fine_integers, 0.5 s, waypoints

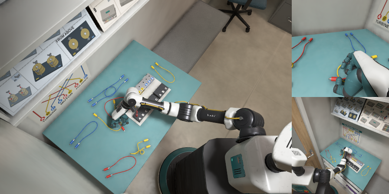R 584 -269 32, -15 51 -85, 96 29 0, 13, tips 17 27 106, 17 67 108, 6 43 74, -10 40 66, -22 39 60. Base. Camera 497 86 1272, -5 -41 -91, -100 0 5
58430,-26889,3205,-15863,-21329,-4519,1312,1680,2704,10629,1745,6697,10777,607,4336,7430,-984,3993,6597,-2153,3923,5955,0,0,0

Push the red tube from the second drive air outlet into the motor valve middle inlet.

64536,-23663,11552,-15475,-21377,-3261,1365,1675,2700,10628,1747,6673,10773,608,4345,7475,-987,3996,6576,-2138,3923,5959,-10,-7,4
